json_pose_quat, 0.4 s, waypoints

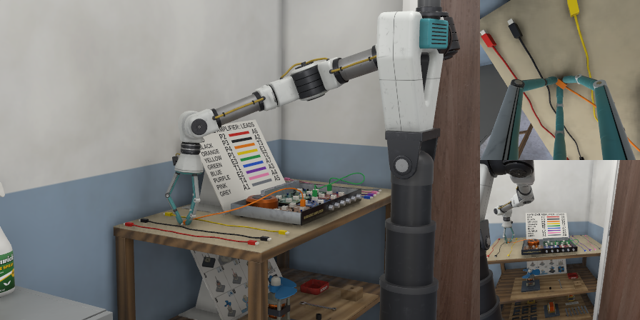R 698 16 853, 5 8 -100, -76 -64 -9, 14, tips 0 -13 199, 12 7 200, -11 6 199. Base. Camera -606 1649 1345, 55 -82 -15, -83 -56 0
{"arm": {"position": [0.698, 0.016, 0.853], "rotation": [0.046, -0.906, 0.421, -0.005], "gripper": 0.014, "thumb": [0.000, -0.013, 0.199], "index": [0.012, 0.007, 0.200], "middle": [-0.011, 0.006, 0.199]}, "base": [0.000, 0.000, 0.000]}

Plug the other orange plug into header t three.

{"arm": {"position": [0.698, 0.015, 0.862], "rotation": [0.045, -0.906, 0.421, -0.005], "gripper": 0.000, "thumb": [0.000, 0.003, 0.193], "index": [-0.009, -0.004, 0.191], "middle": [0.010, -0.006, 0.190]}}
